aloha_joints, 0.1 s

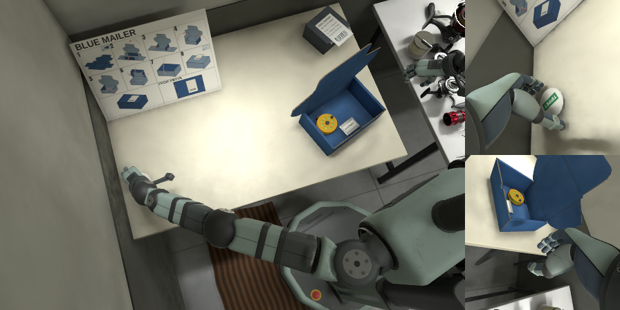R joints 157 41 -36 122 -22 -13 -85, 381 -361 144, -1 0 -100, 77 64 -1, 33, tips 12 17 104, 18 62 105, 3 62 105, -11 63 102. L joints 89 43 19 40 -2 -18 -35, 604 547 23, 0 0 -100, -97 -22 0, 78, tips 12 6 104, 17 -84 105, 3 -84 105, -11 -85 102. Torso joints 758. Base. Camera 195 436 1291, 24 -14 -96, -53 -85 -1
[1.555, 0.758, 0.331, 0.690, -0.041, -0.320, -0.603, 0.97, 0.012, 0.006, 0.104, 0.017, -0.084, 0.105, 0.003, -0.084, 0.105, -0.011, -0.085, 0.102, 2.746, 0.712, -0.622, 2.130, -0.381, -0.234, -1.481, 0.41, 0.012, 0.017, 0.104, 0.018, 0.062, 0.105, 0.003, 0.062, 0.105, -0.011, 0.063, 0.102, 0.758, 0.000, 0.000, 0.000]

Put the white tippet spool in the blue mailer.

[1.526, 0.753, 0.342, 0.663, -0.052, -0.326, -0.597, 0.96, 0.013, 0.006, 0.104, 0.017, -0.084, 0.105, 0.003, -0.084, 0.105, -0.011, -0.085, 0.102, 2.746, 0.712, -0.622, 2.131, -0.382, -0.234, -1.481, 0.41, 0.013, 0.017, 0.104, 0.018, 0.062, 0.105, 0.003, 0.062, 0.105, -0.011, 0.063, 0.102, 0.758, 0.000, 0.000, 0.000]
